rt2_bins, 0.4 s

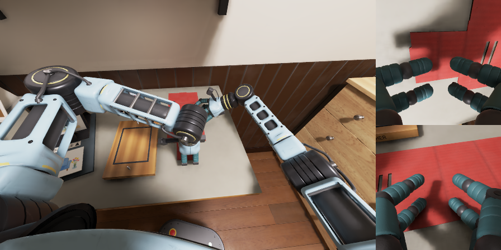R 564 87 30, -9 84 -54, 99 11 0, 34, tips 19 -25 131, 19 25 131, -19 22 131, -19 -25 131. L 380 76 24, 25 8 -97, 92 31 26, 18, tips 19 20 109, 19 -14 106, -19 -14 106, -19 20 109. Base. Head 13 50. Camera 128 18 470, 63 15 -76, 23 -97 0

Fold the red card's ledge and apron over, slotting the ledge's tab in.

0 128 128 128 128 128 128 176 128 128 128 128 128 128 128 130 128 128 127 128 142 133 132 128 127 128 202 128 128 128 128 124 130 128 124 130 128 128 128 128 128 128 128 128
